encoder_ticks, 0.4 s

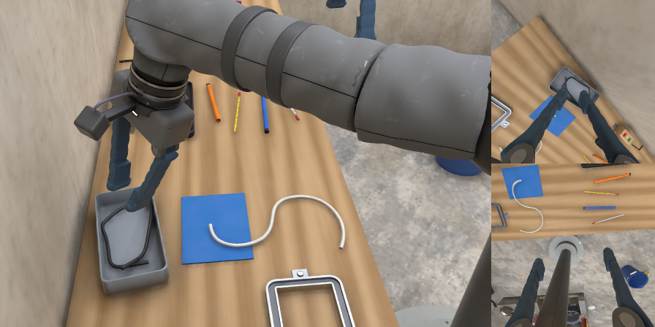R joints 93 37 -76 122 -125 128 -147, 399 -115 266, 0 0 -100, 14 -99 0, 124. L joints 88 26 -89 66 -127 87 -121, 735 173 162, 32 -5 -95, 64 -73 25, 25. Camera 605 689 624, -3 -77 -63, -100 4 0
3107,2468,1185,3437,629,3501,376,124,3048,2347,1035,2804,599,3042,673,25

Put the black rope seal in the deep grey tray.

3107,2468,1184,3437,629,3501,376,124,3056,2351,1035,2812,601,3053,672,25
